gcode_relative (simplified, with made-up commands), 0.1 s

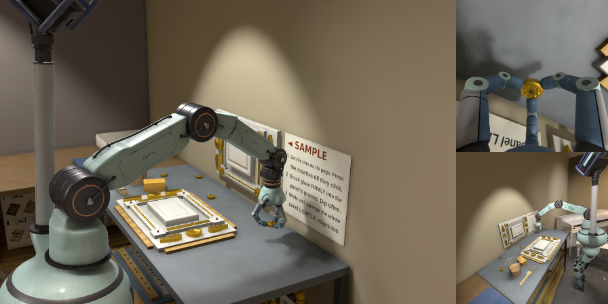R 651 106 53, 3 -1 -100, -8 100 -1, 31, tips 0 -24 132, 20 11 132, -20 11 132. Base. Camera -225 -1157 755, 46 84 -27, 88 -48 1

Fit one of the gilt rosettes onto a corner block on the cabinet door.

G91 G1 X-13.3 Y19.4 Z-0.1 A-0.1 B0.1 C-2.5 S15.9
M100 (middle) 0.6 -0.9 -0.8
